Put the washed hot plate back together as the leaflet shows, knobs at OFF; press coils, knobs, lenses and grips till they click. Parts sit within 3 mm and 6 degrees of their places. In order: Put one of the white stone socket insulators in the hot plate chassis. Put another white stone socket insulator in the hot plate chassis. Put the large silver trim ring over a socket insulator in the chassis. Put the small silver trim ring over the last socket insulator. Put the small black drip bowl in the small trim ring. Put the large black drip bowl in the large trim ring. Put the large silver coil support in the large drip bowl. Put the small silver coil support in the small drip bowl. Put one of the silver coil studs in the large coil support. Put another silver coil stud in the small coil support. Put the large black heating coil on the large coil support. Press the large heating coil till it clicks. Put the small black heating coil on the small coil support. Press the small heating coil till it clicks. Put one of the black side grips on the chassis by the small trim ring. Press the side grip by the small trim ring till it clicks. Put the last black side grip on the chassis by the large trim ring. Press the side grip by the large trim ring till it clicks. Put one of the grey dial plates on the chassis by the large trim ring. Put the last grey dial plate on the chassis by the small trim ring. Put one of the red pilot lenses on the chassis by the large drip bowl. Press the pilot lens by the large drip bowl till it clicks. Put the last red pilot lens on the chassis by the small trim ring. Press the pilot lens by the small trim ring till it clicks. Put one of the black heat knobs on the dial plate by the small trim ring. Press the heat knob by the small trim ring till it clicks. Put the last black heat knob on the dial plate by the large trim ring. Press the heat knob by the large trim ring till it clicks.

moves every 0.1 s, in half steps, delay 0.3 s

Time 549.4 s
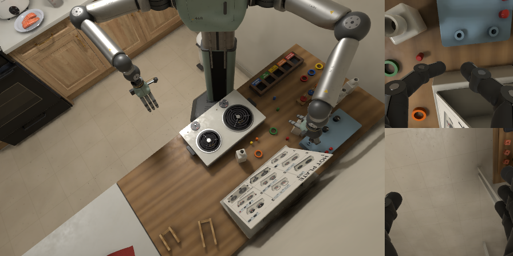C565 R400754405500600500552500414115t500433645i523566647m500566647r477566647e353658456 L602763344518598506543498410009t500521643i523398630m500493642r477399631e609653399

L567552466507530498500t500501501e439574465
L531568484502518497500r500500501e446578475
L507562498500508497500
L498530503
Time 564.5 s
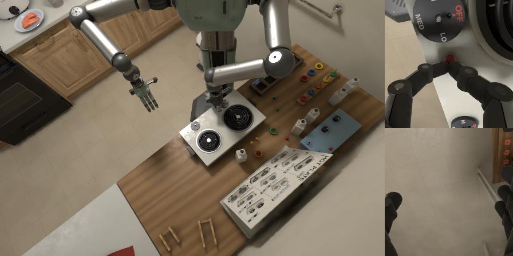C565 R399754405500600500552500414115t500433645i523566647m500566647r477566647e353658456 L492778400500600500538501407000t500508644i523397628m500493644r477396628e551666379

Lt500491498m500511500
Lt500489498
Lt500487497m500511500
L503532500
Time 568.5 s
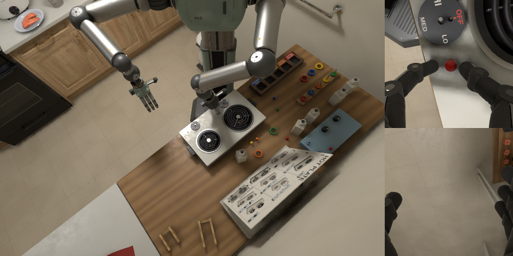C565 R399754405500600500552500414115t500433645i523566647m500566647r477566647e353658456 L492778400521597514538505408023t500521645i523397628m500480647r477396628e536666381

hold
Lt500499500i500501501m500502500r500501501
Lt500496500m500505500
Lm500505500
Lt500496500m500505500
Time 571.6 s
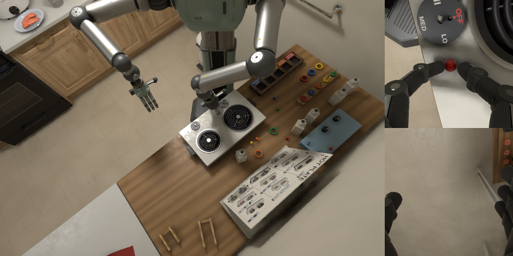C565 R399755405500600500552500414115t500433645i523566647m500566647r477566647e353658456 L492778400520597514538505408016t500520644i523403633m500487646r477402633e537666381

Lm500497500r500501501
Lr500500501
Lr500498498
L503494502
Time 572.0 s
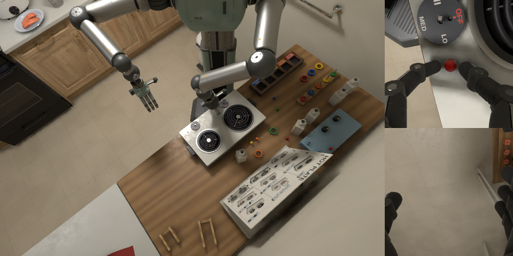C565 R399755405500600500552500414115t500433645i523566647m500566647r477566647e353658456 L492778400520597514538505408021t500521645i523403632m500483646r477399630e537666381

L509464502497496500500r500498498
L521436496497490500500r500498498e522440492
L560446481493478499500r500498498e556436490
L602472471488466499500r500498498e596458491
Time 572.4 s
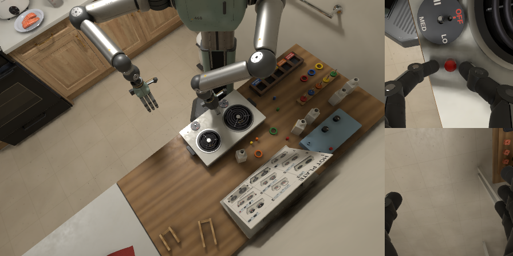C565 R399755405500600500552500414115t500433645i523566647m500566647r477566647e353658456 L492777400520597514539505408022t500521645i523403632m500481646r477399631e538664380

L621486466487462500500r500498498e618476499
L624488462487462500500r500498498e629490507
L621486463487462500500
L622486464488460499500r500498498
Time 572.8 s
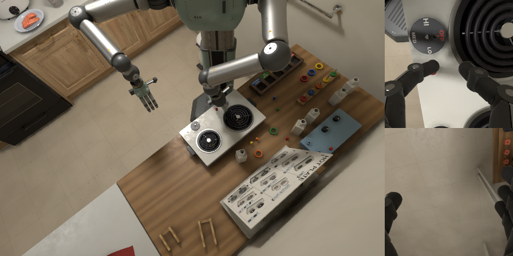C565 R399755405500600500552500414115t500433645i523566647m500566647r477566647e353658456 L507768395519598511556499417022t500521645i523403632m500481646r477400631e557654379

L623488467488460499500r500498498
L621486466487462500500r500498498
L620486464487462500500r500498498e609484555
L622486464489460501500r500498498e605484564
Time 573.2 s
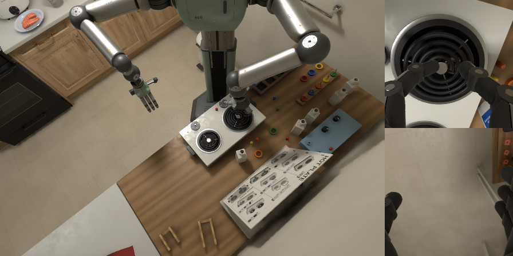C565 R399755405500600500552500414115t500433645i523566647m500566647r477566647e353658456 L533765386516598507578492437022t500521645i523403632m500481646r477401632e585652385

L620486464489460501500r500498498
L620486464489460501500r500498498
L618488463489462504500r500498498
L619488462489460504500r500498498
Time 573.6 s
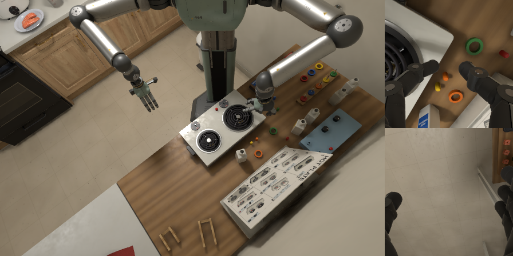C565 R399754405500600500552500414115t500433645i523566647m500566647r477566647e353658456 L555763379513599504591489460022t500521645i523403632m500481646r477402633e603649395

L616486456490462503500r500498498e555522566
L612488451490462503500r500498498
L610490447490460503500r500498498
L604490439489460504500r500498498
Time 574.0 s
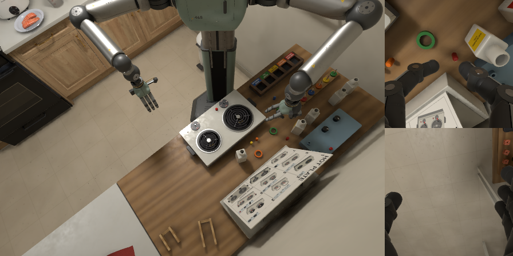C565 R400754405500600500552500414115t500433645i523566647m500566647r477566647e353658456 L584760369510599499599490494022t500521645i523403632m500481646r477405636e624652416

L602492435491460505500r500498498
L600492428491460505500r500498498
L597494426491460505500r500498498e482500468
L593506428491462505500r500498498e472504455
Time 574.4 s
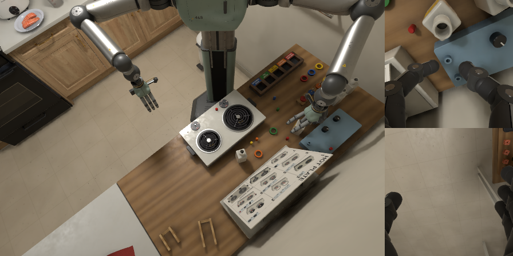C565 R400754405500600500552500414115t500433645i523566647m500566647r477566647e353658456 L608758356508600495597494523022t500521645i523403632m500481646r477408638e628655421

L572542444491464505500r500498498
L548578464491466505500r500498499
L521588483495480503500
L505578497r500498499
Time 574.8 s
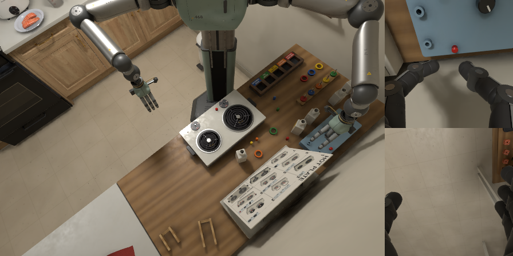C565 R400755405500600500552500414115t500433645i523566647m500566647r477566647e353658456 L629760339505599490586501551022t500521645i523403632m500481646r477411640e622657413

L498546503r500498499
Lr500498499
Lr500498499
hold
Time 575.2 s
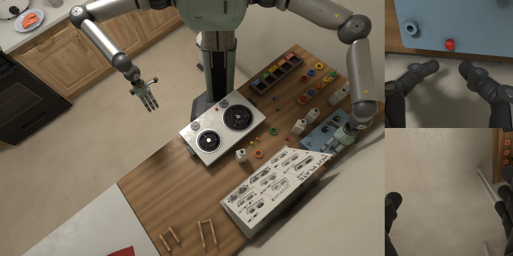C565 R400754405500600500552500414115t500433645i523566647m500566647r477566647e353658456 L633776336503599489579504561022t500521645i523403632m500481646r477410640e618665408

Lr500498499
hold
L496498502
Lr500498498
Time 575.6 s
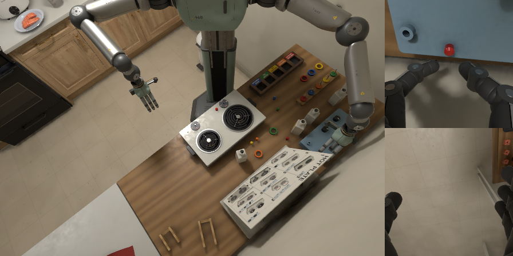C565 R400754405500600500552500414115t500433645i523566647m500566647r477566647e353658456 L633778336504599488579504561022t500521645i523403632m500481646r477409639e618666408

hold
Lr500498498
Lr500495496
Lr500495496
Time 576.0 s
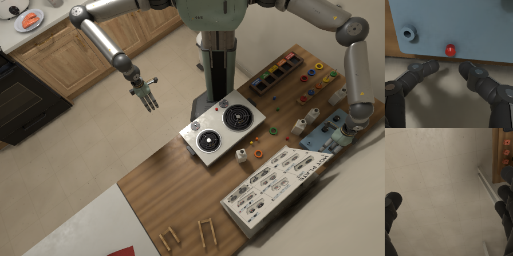C565 R400754405500600500552500414115t500433645i523566647m500566647r477566647e353658456 L632778336504599488579504561022t500521645i523403632m500481646r477408637e618666408

Lr500495496
Lr500495496
Lr500495496
Lr500496496
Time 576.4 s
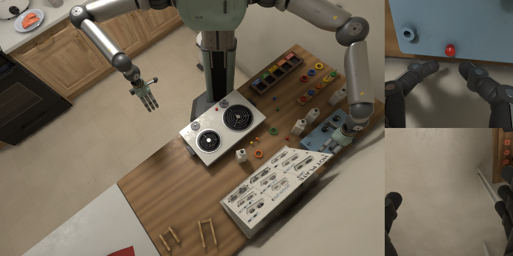C565 R400754405500600500552500414115t500433645i523566647m500566647r477566647e353658456 L632778336504599488579504561022t500521645i523403632m500481646r477403634e618666408

Lr500497497
hold
Lr500499500
hold
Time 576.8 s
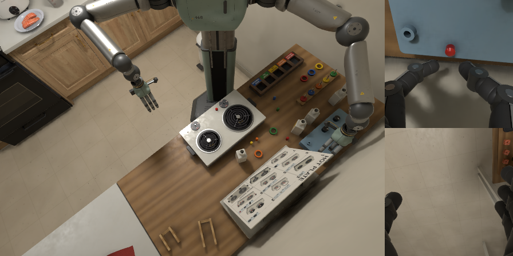C565 R400754405500600500552500414115t500433645i523566647m500566647r477566647e353658456 L632778336504599488579504561022t500521645i523403632m500481646r477398629e618666408

hold
hold
L499514502498500499500r500499499
L497530500
L497530500
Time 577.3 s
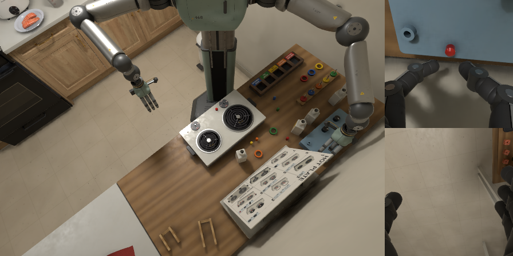C565 R400754405500600500552500414115t500433645i523566647m500566647r477566647e353658456 L632778336504599488579504561022t500521645i523403632m500481646r477396628e618666408

L499524502
L499520502
L499516502
L499508504
